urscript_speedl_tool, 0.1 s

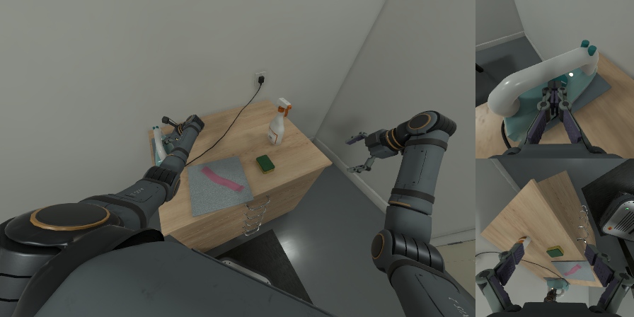R 423 475 382, -27 91 32, -21 27 -94, 106. L -375 588 569, -81 58 8, 10 -1 100, 0. Camera 693, 0 79 62, 100 0 0

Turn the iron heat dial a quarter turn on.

speedl(in_tool([0.000, 0.000, 0.000, 0.00, 0.00, 0.00]), a=5) # right
rq_move(0) # right
speedl(in_tool([0.002, -0.019, 0.005, 0.00, 0.00, 0.00]), a=5) # left
rq_move(254) # left
